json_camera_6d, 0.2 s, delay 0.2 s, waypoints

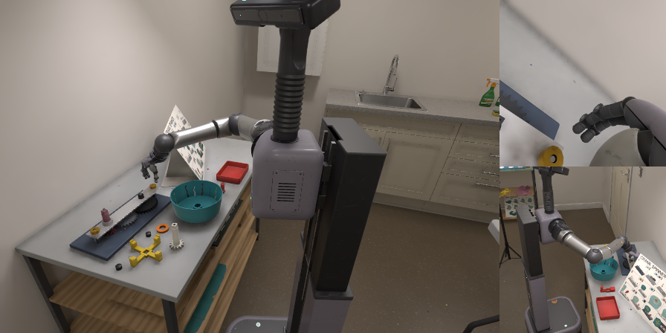R -401 47 1115, -3 88 48, -82 -30 50, 42, tips 12 12 104, 20 66 106, 6 67 105, -8 34 55. Base. Camera 688, 3 -88 -47
{"arm": {"position": [-0.401, 0.047, 1.115], "rotation": [-0.578, 0.375, -0.725, -0.815, -0.298, 0.497], "gripper": 0.042, "thumb": [0.012, 0.012, 0.104], "index": [0.020, 0.066, 0.106], "middle": [0.006, 0.067, 0.105], "ring": [-0.008, 0.034, 0.055]}, "base": [0.000, 0.000, 0.000]}

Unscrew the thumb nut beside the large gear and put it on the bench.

{"arm": {"position": [-0.400, 0.077, 1.131], "rotation": [-0.577, 0.375, -0.725, -0.816, -0.297, 0.496], "gripper": 0.042, "thumb": [0.012, 0.012, 0.104], "index": [0.019, 0.066, 0.106], "middle": [0.006, 0.067, 0.105], "ring": [-0.009, 0.034, 0.055]}, "base": [0.000, 0.000, 0.001]}
